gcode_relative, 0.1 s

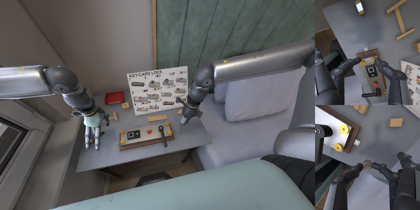R 408 -242 129, 0 -1 -100, 56 -83 0, 19, tips 0 -19 144, 23 77 145, 0 18 146, -23 85 142. L 433 200 163, 0 0 -100, 93 -36 0, 31, tips 0 25 145, 23 -102 129, 0 -24 146, -23 -102 129. Base. Camera 130 -17 656, 63 -13 -77, -20 -98 0

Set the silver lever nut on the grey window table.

T1 G91 G1 X-0.7 Y-13.7 Z-17.2 A-0.1 B0.4 C-9.4 S4.3
T2 G91 G1 X-0.4 Y0.2 Z0.1 A0.0 B0.0 C0.0 S31.6
